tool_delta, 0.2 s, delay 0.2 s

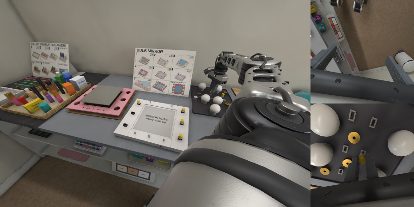R 386 375 601, 0 100 0, -28 0 96, 15. L -320 32 -62, 0 100 0, -68 0 -74, 110. Base. Head -48 39. Camera 428, 0 63 77, 100 0 0

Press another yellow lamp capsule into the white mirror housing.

R579494475500500500485 B500500500
